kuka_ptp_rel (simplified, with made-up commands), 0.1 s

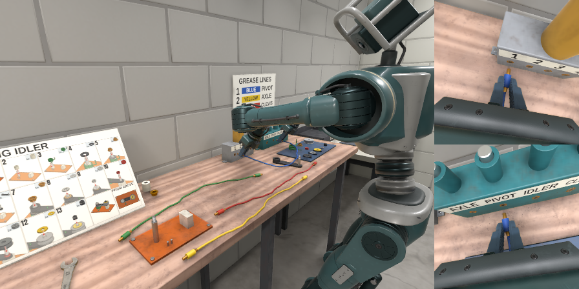R joints 60 60 -73 91 -124 54 37, 580 -358 53, 54 0 -84, 0 -100 0, 12. L joints 80 11 -99 80 -132 69 80, 583 3 55, 54 1 -84, 1 -100 0, 12. Torso joints 442. Base. Camera -148 885 451, 69 -67 -29, -70 -71 -3

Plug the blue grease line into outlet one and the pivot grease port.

R: GRIP(0.0)
L: PTP_REL {A1 -0.08, A2 -0.05, A3 -0.04, A4 -0.15, A5 -0.05, A6 -0.10, A7 -0.02}
L: GRIP(0.3)
